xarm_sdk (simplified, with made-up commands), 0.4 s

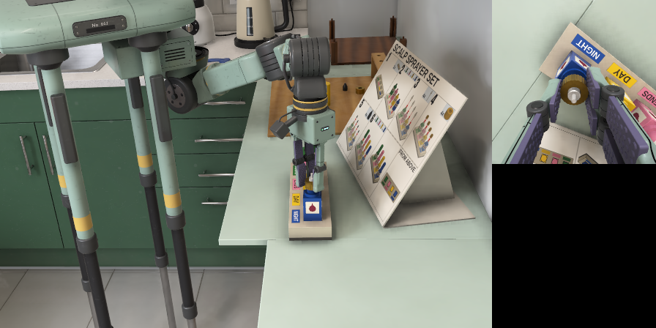R 266 -633 1018, 0 0 -100, -14 99 0, 25. Base. Camera -245 -1577 1585, 33 83 -44, 91 -40 -7
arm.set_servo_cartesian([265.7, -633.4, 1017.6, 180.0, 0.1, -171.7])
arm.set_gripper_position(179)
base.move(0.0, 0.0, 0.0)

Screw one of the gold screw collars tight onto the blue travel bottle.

arm.set_servo_cartesian([265.7, -633.6, 1017.4, 180.0, 0.1, -228.1])
arm.set_gripper_position(0)
